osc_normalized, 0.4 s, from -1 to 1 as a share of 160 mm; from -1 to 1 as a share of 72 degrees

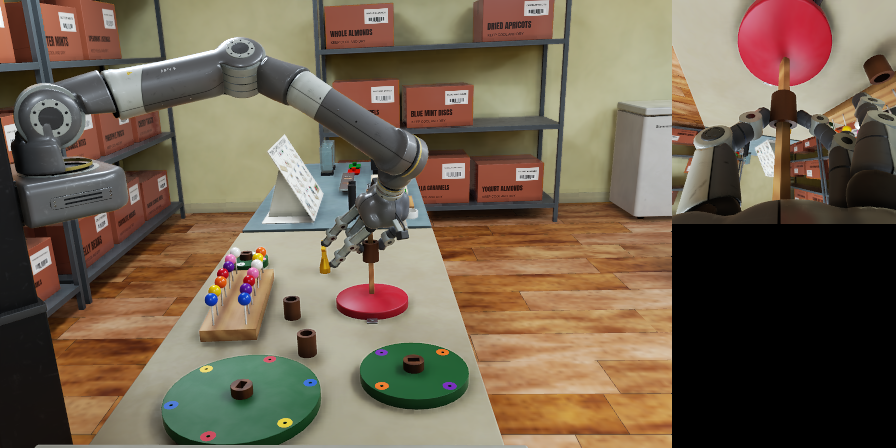R 602 -321 152, 21 52 -83, -92 38 1, 30, tips 0 -29 175, 30 97 176, 0 25 178, -30 97 176. Base. Camera -308 -1205 580, 65 71 -28, 73 -68 -4

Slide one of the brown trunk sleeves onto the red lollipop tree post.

[0.002, 0.005, -0.415, 0.000, 0.000, 0.000, 0.79, 0.000, 0.000, 0.000, 0.000, 0.000, 0.000, 0.000, 0.000, 0.000, 0.000, 0.000, 0.000, 0.000, 0.000, 0.000]
